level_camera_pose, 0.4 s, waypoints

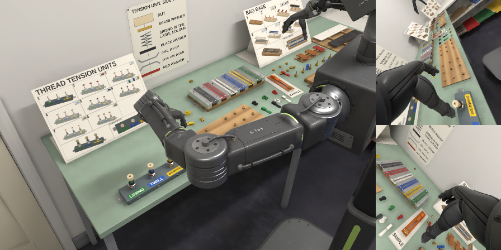R 419 642 1303, 0 100 0, -72 0 69, 81, tips 13 -10 103, 18 89 104, 3 90 105, -11 90 102, -24 88 86. L -72 743 824, 0 100 0, -52 0 -86, 81, tips 13 10 103, 20 -88 105, 6 -90 105, -9 -33 55, -18 -33 50. Base. Camera 933, -3 65 76, 100 4 0
R605660576500600500428500569081t500500500i500500500m500500500r500500500l500500500 L482686456500600500448500414081t500500500i500500500m500500500r500500500l500500500 B500500500

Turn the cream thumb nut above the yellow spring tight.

L483684456500600500448500414081i500499500
